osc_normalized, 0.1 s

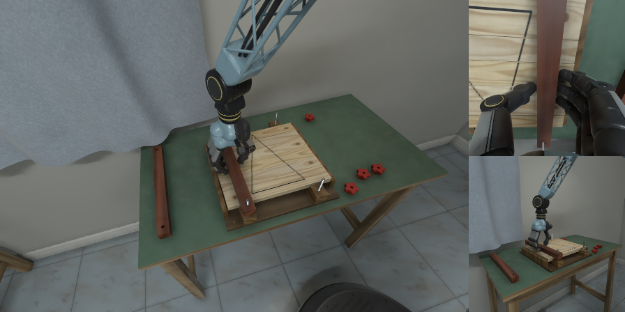R 728 114 858, 1 4 -100, 31 95 4, 40, tips 0 -33 176, 30 30 178, 0 30 178, -30 30 178. Base. Camera 330 337 1385, 58 -34 -74, -56 -83 -5

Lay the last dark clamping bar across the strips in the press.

[0.000, 0.000, 0.000, 0.000, 0.000, 0.000, 0.43, 0.000, 0.000, 0.000, 0.000, 0.011, 0.000, 0.000, 0.008, 0.001, 0.000, 0.000, 0.000, 0.000, 0.000, 0.000]
